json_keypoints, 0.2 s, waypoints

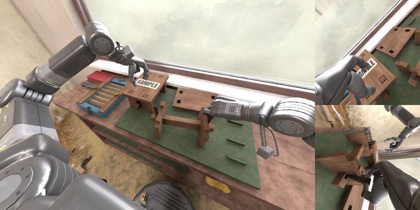R 474 -39 160, 59 20 -78, -18 98 12, 7, tips 18 31 107, 18 61 109, 6 45 63, -10 43 56, -22 42 51. L 468 307 241, -1 -3 -100, -97 23 1, 52, tips 15 -13 124, 23 -80 126, 6 -80 125, -10 -40 66, -22 -39 59. Base. Camera 124 37 526, 60 32 -73, 43 -90 -5
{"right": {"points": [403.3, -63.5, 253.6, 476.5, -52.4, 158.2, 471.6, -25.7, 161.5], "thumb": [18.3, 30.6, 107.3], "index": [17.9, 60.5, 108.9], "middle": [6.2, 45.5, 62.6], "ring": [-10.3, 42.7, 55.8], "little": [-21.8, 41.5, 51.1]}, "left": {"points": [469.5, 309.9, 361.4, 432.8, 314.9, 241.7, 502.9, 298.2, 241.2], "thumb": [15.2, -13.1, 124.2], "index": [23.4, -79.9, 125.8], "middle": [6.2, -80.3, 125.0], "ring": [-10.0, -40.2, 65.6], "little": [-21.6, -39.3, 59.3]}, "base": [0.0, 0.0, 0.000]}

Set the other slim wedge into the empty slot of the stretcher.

{"right": {"points": [405.7, -62.7, 250.9, 474.9, -49.0, 153.3, 471.1, -29.5, 155.4], "thumb": [20.2, 51.3, 94.9], "index": [23.3, 38.1, 92.2], "middle": [6.2, 45.6, 62.6], "ring": [-10.7, 42.3, 56.1], "little": [-21.3, 41.5, 51.2]}, "left": {"points": [469.4, 309.8, 361.5, 432.4, 314.7, 241.8, 503.0, 298.0, 241.3], "thumb": [14.9, -12.5, 124.0], "index": [23.4, -79.3, 125.4], "middle": [5.6, -79.7, 125.0], "ring": [-10.1, -40.2, 65.3], "little": [-21.0, -39.2, 59.0]}, "base": [0.2, 0.0, 0.000]}
